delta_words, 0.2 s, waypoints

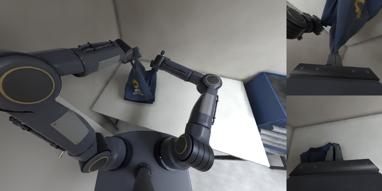R 117 574 662, 6 76 65, 95 15 -26, 6. L -55 388 532, 16 68 71, -93 35 -13, 3. Base. Head 0 57. Camera 1588, 0 84 54, 100 0 0

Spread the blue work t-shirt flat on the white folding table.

R right 11 up 32 near 13 tipaway 1 cw 3 tipleft 3 open 1 L left 6 up 17 near 3 ccw 3 tipright 3 open 2 B500500500
